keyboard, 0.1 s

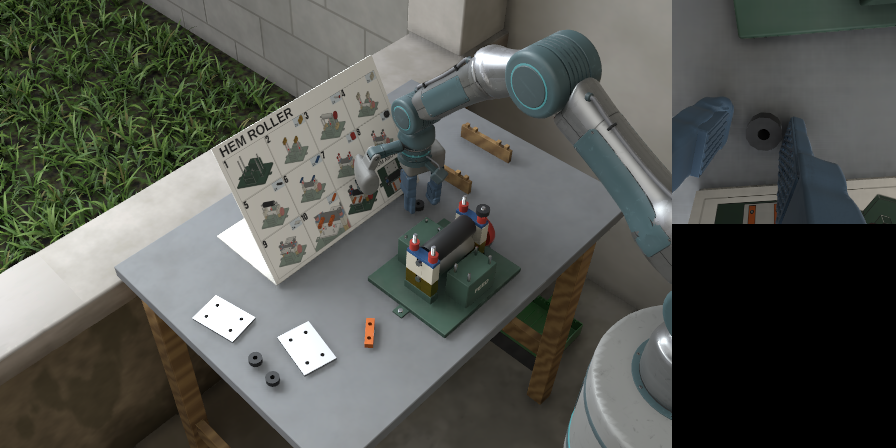R 126 1169 1196, 0 100 0, -92 0 -39, 38. Base. Camera 1189, -2 72 70, 100 3 0

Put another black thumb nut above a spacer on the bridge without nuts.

> f2
